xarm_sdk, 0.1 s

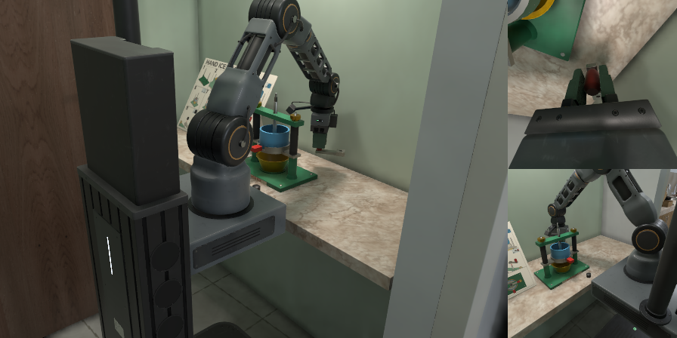R 520 99 99, 1 0 -100, 82 57 1, 24. Base. Camera -517 -776 591, 60 69 -40, 76 -65 2
arm.set_servo_cartesian([519.8, 98.9, 99.3, 179.6, 0.1, 124.6])
arm.set_gripper_position(214)
base.move(0.0, 0.0, 0.0)

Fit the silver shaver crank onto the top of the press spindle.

arm.set_servo_cartesian([516.0, 100.3, 113.3, 180.1, 0.3, 133.6])
arm.set_gripper_position(0)
